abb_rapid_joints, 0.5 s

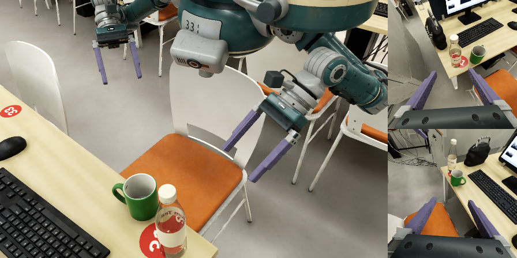R joints 7 51 10 141 -94 81 -12, 295 -137 983, 40 65 -65, 86 -52 1, 80. L joints -9 60 31 134 -107 78 7, 351 279 989, 67 -26 -69, -38 -92 -2, 80. Torso joints 517. Camera 721 473 1442, -57 -48 -67, -64 77 -1
T_ROB_R: MoveAbsJ [6.5,51.3,10.1,141.1,-94.0,81.1,-11.7], vmax, fine, tool0;
T_ROB_R: g_MoveTo 80.0;
T_ROB_L: MoveAbsJ [-9.3,60.5,30.7,134.4,-106.6,78.0,6.6], vmax, fine, tool0;
T_ROB_L: g_MoveTo 80.0;
Set_torso [516.7];

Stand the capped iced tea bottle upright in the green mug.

T_ROB_R: MoveAbsJ [6.6,51.4,10.2,141.1,-93.9,81.2,-11.7], vmax, fine, tool0;
T_ROB_L: MoveAbsJ [24.3,55.9,-16.4,132.4,-134.1,81.9,34.2], vmax, fine, tool0;
